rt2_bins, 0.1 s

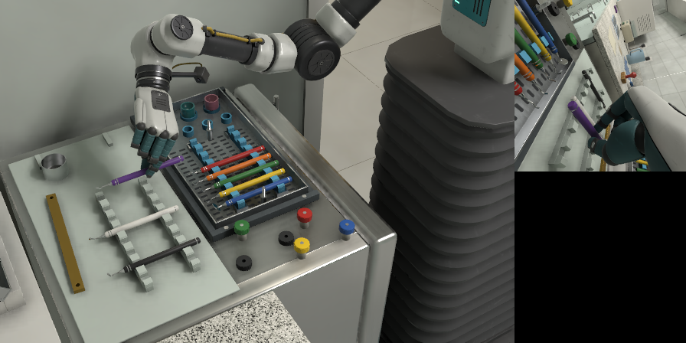R 652 -142 77, 51 15 -85, 1 98 19, 0, tips 15 35 125, 16 57 126, 7 44 67, -10 41 60, -21 40 54. Base. Camera 928 779 901, -35 -66 -67, -87 49 -1

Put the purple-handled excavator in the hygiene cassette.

0 109 125 128 131 128 128 255 128 128 128 128 128 128 128 128 128 128 128 128 128 128 128 128 128 128
